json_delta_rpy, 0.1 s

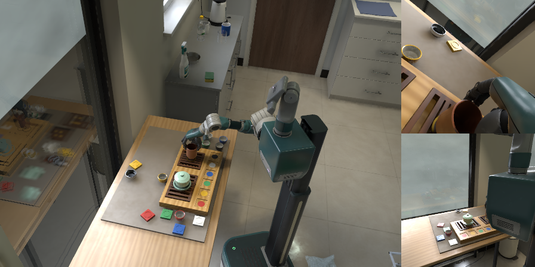R 348 -380 137, 0 -1 -100, 90 -45 1, 50, tips 15 15 124, 24 81 125, 6 79 125, -10 43 56, -22 42 51. Base. Camera 703 1066 1538, -20 -73 -66, -97 23 4

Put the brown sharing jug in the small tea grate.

{"arm": {"position": {"x": 0.4, "y": 0.0, "z": -2.2}, "grip": 0.36}}
